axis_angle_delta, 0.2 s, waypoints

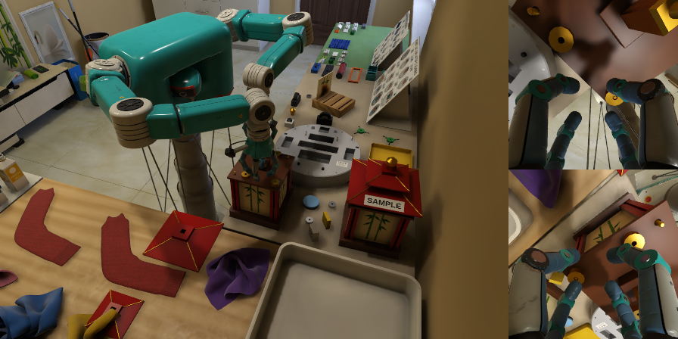R 517 -145 232, 0 0 -100, -43 90 0, 41, tips 0 -27 123, 27 0 123, 0 27 123, -28 0 123. L 413 -13 226, 0 1 -100, 35 -94 -1, 42, tips 0 28 123, 28 0 123, 0 -28 123, -28 0 123. Base. Camera 967 -697 872, -49 57 -66, 78 63 -2

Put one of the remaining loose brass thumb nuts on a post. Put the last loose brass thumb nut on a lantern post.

right position: -1.0 -0.3 0.1; rotation: 0.00 0.01 1.00 27.0; gripper: 4.1; thumb: 0.0 0.1 0.0; index: 0.0 0.0 0.0; middle: 0.0 0.1 0.0; ring: 0.0 0.0 0.0
left position: 0.8 0.4 0.0; rotation: -0.01 0.00 1.00 27.2; gripper: 4.2; thumb: 0.0 -0.1 0.0; index: 0.0 0.0 0.0; middle: 0.0 0.0 0.0; ring: 0.0 0.0 0.0
base: 0.0 0.0 0.0
